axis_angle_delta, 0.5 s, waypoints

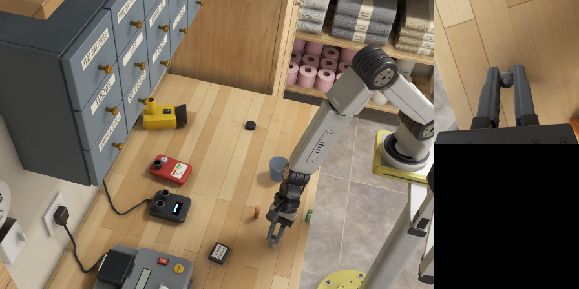R 412 315 51, 9 54 -84, 99 -17 0, 12. Camera 414 1039 1190, 15 -65 -74, -96 -27 4

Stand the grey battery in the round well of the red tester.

position: 6.5 -3.0 6.3; rotation: 0.00 0.00 -1.00 12.3; gripper: 0.0
